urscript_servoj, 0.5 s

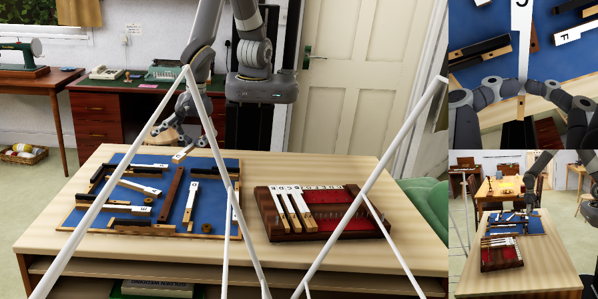R joints 34 25 13 117 -27 45 89, 492 -199 99, -2 -6 -100, -36 -93 7, 5, tips 0 -16 158, 30 126 156, 0 12 160, -30 126 156. Torso joints 787. Base. Camera 1553 -66 570, -91 -3 -42, -4 100 3
servoj([0.5928, 0.4406, 0.2320, 2.0391, -0.4697, 0.7925, 1.5578])
rq_move(247)
set_thumb([0.000, -0.016, 0.158])
set_index([0.030, 0.126, 0.156])
set_middle([0.000, 0.012, 0.160])
set_ring([-0.030, 0.126, 0.156])
set_torso([0.787])
set_base([0.000, 0.000, 0.0000])

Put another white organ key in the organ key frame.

servoj([0.5390, 0.4740, 0.4098, 2.0194, -0.5974, 0.8040, 1.1756])
rq_move(255)
set_thumb([0.000, -0.010, 0.155])
set_middle([0.000, 0.003, 0.156])
